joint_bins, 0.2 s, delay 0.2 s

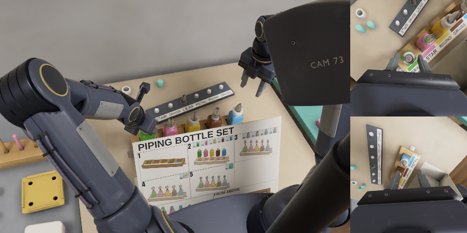R joints -31 30 -39 98 -2 57 57, 467 -227 232, 0 0 -100, -86 -51 0, 47. L joints 13 39 19 116 -56 13 3, 479 108 121, 32 -34 -88, -73 -69 0, 50. Torso joints 572. Base. Camera -133 235 951, 59 -21 -78, -27 -96 5

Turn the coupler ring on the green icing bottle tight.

128 128 128 128 128 128 128 109 103 135 115 114 139 159 192 117 128 128 128 128
